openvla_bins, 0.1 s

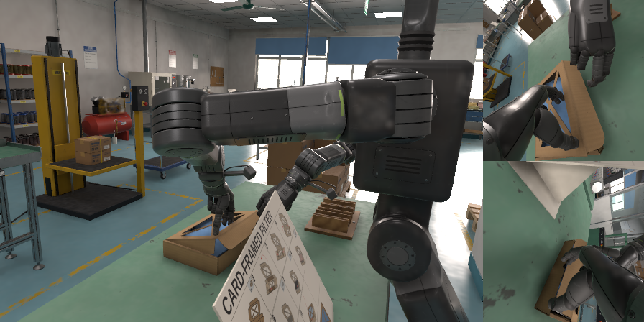R 75 189 1005, -41 76 51, -55 24 -80, 80, tips 15 -1 124, 24 94 125, 7 94 125, -10 40 66, -21 39 59. L -53 180 950, -8 99 10, -26 8 -96, 80, tips 15 1 125, 23 -94 125, 6 -94 125, -10 -40 66, -21 -39 60. Base. Camera 502, 4 -97 -23

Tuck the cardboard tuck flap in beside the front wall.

123 129 131 128 128 128 213 128 128 128 128 128 128 128 128 128 128 128 128 128 128 128 128 128 128 128 128 128 213 128 128 128 128 128 128 128 128 128 128 128 128 128 128 128 128 128 128
